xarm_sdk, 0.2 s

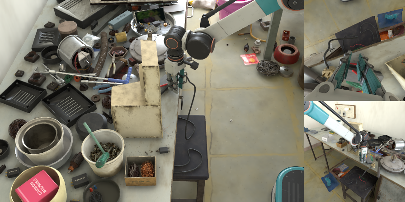R 763 -101 39, 0 -1 -100, 42 91 -1, 24. Camera 526 963 1114, 21 -65 -73, -96 -26 -5
arm.set_servo_cartesian([763.2, -100.8, 38.9, -179.6, 0.1, 155.5])
arm.set_gripper_position(168)

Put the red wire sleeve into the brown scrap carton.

arm.set_servo_cartesian([760.8, -99.6, 61.7, -179.6, 0.0, 155.5])
arm.set_gripper_position(139)
